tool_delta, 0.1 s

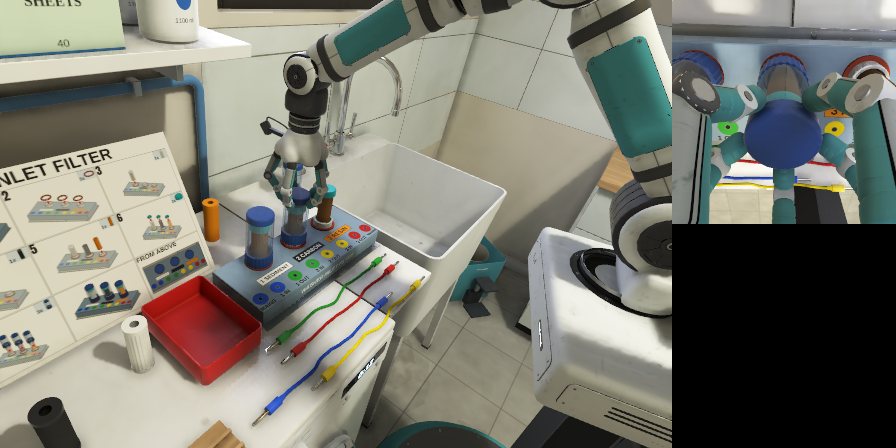R -21 433 716, 1 100 0, 100 -1 -1, 53, tips 0 -34 146, 33 -11 146, 20 28 147, -21 28 147, -33 -12 146. Base. Camera 599, 8 57 82, 99 -14 0

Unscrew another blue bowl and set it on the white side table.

R500500500501500447482t500515493i480507490m487482489r514481489l521508490 B500500500
